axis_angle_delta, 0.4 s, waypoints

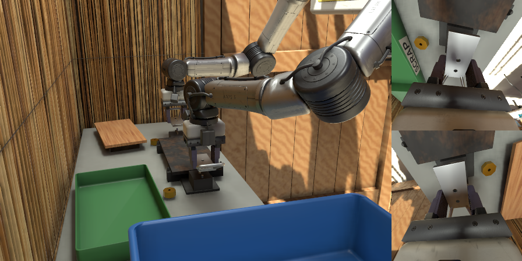R 444 -383 909, 0 0 -100, 100 -1 0, 44. L 446 21 909, 0 0 -100, -100 1 0, 44. Base. Camera 657 845 1265, -21 -93 -31, -97 23 -2

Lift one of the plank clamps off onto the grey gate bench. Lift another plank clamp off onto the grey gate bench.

right position: -2.1 -11.0 -1.2; rotation: 0.26 0.73 0.63 0.2; gripper: 3.4
left position: -1.9 11.1 -1.1; rotation: -0.57 0.80 0.20 0.1; gripper: 3.4
base: 0.0 0.0 0.0
